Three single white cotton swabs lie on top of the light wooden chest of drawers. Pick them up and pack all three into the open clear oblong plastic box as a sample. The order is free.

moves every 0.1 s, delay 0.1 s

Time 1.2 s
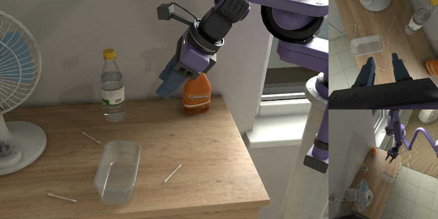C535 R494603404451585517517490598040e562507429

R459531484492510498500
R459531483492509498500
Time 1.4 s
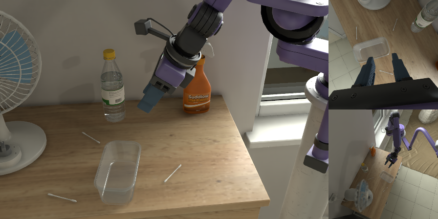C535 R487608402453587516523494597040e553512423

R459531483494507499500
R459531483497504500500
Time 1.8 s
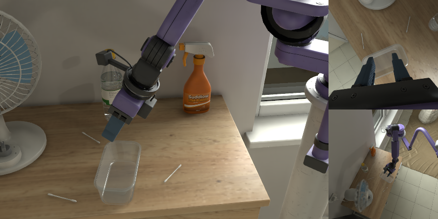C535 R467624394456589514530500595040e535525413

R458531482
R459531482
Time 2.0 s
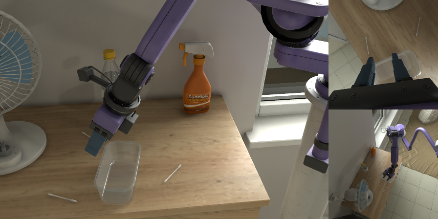C535 R460629391456589514530500595040e527533409

R461529483
R464526484
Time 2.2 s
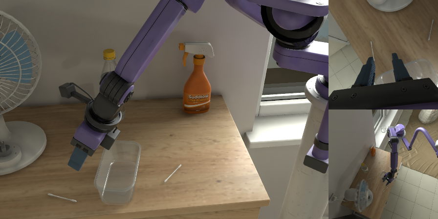C535 R451636388456589514530500595040e521541405

R472521487
R480515491
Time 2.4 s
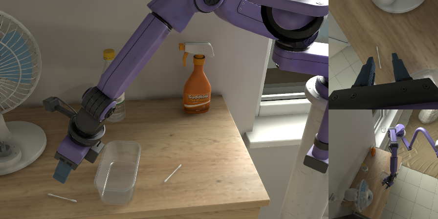C535 R445640385456589514530500595040e516548402

R488509494
hold
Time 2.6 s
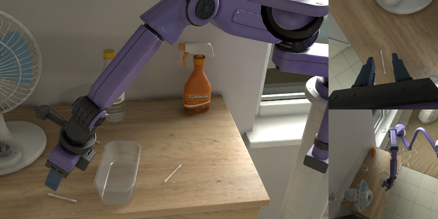C535 R442643384456589514530500595040e514552401

R499500499
hold
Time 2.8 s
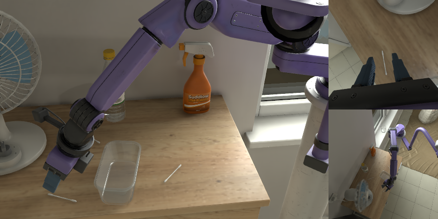C535 R442643383456588514530500595040e514552401

hold
R500504500
R500511499500500500484
R499516499
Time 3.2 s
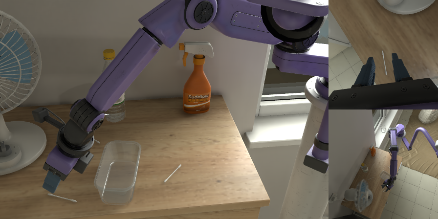C535 R442645383456588514530500595040e514553401

R499517499
R500517499
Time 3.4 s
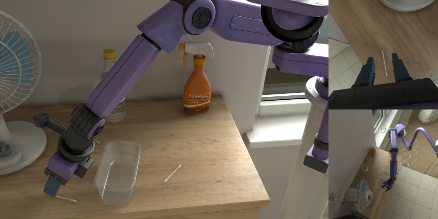C535 R441649383456588514530500595024e513556400

R500514499
R500511500
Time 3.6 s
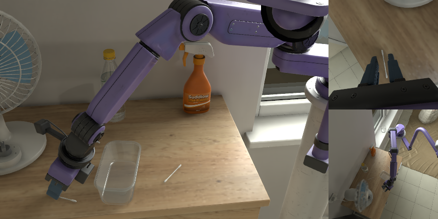C535 R441652383456588514530500595024e512559399

R500508500
R500505500
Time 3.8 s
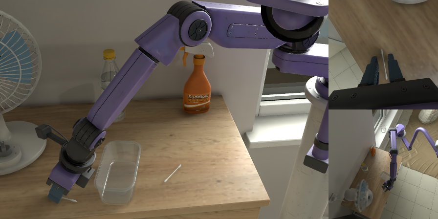C535 R441654383455588514530500595024e512560399

hold
hold
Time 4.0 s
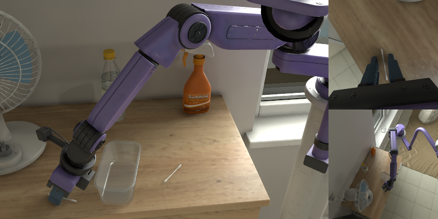C535 R441654383455588514530500595024e512560399

R500502500500500500476
hold
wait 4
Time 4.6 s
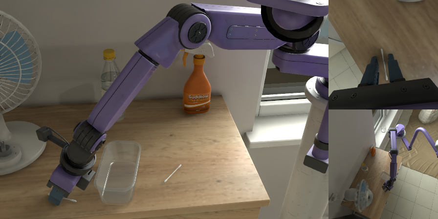C535 R441654383455588514530500595014e512560399

hold
R500502500
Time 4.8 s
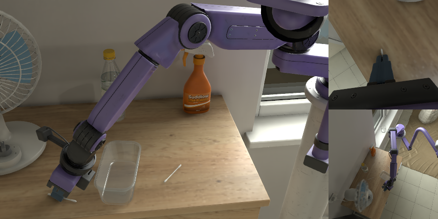C535 R441654383455588514530500595001e512560399

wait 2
R500490501500503500500
R500477501500507499500
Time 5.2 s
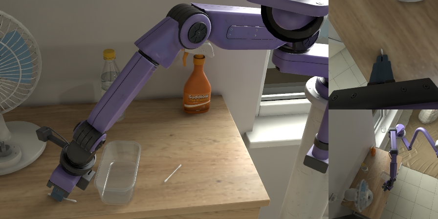C535 R441654383456588514531500595001e512559399

R501467501499512499500
R502464502499515498500
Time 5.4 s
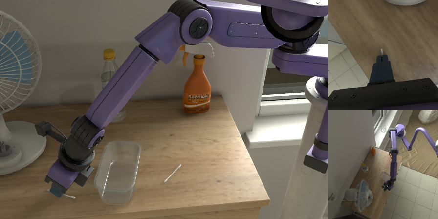C535 R441648383457589517537500593001e513555399

R507466504499516498500
R512471506499516498500
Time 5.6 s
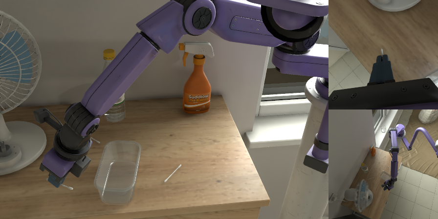C535 R442639383461589521548500588001e514550399

R518478509499516498500
R523484511499516498500
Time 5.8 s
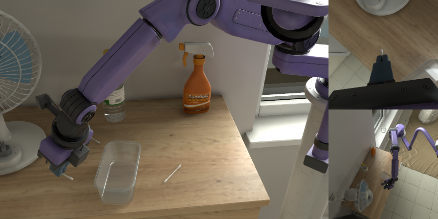C535 R447632386466590526561500579001e516546399

R526491512499516498500
R528497513499516498500
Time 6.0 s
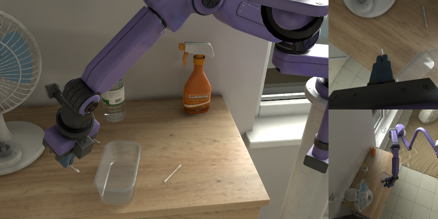C535 R453630388471591529571500571001e519542400

R530502514499516499500
R532506513499515499500e510491508
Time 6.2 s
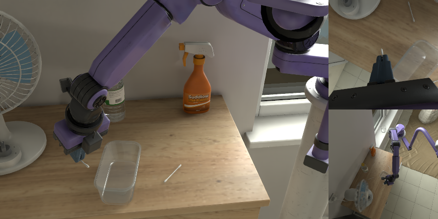C535 R457630391474592531577500564001e521539401

R532509514498514499500
R530510513498513499500
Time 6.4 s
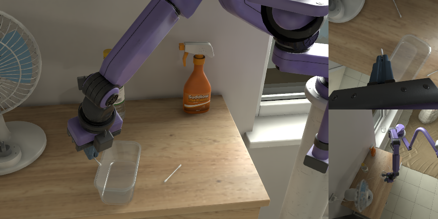C535 R465632394478592533584501555001e523537403

R523509510499509499500
R516507507500505499500
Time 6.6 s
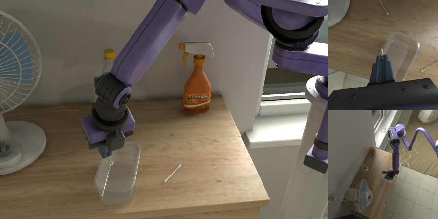C535 R472634397482593533589501546001e524536404

R508504503500502499500
R502501501
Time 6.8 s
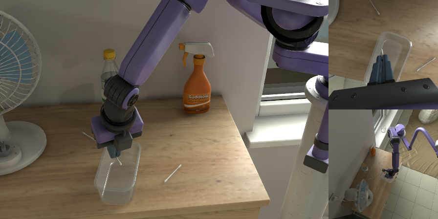C535 R474635398483593534590500544001e525536404

hold
hold
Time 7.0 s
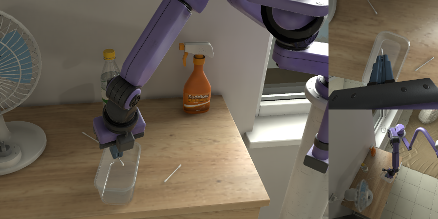C535 R474635398483593534590500544001e525536405

R500510500
R500520501
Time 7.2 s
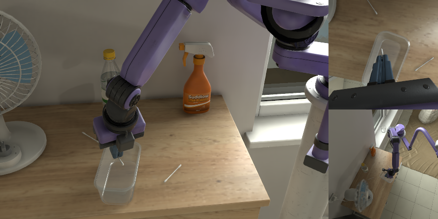C535 R474637398484593534590500544001e524537404

R500525501
R500527500
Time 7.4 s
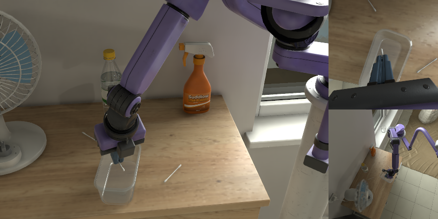C535 R474644398484593534590500544001e522540403

R500524500
R499518500
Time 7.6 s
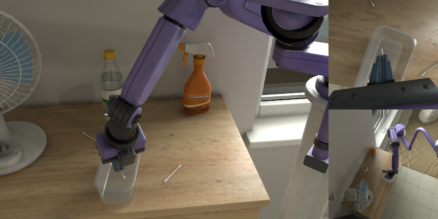C535 R474648398484593534590500544001e520544402

R500513500
R500509500500500500512
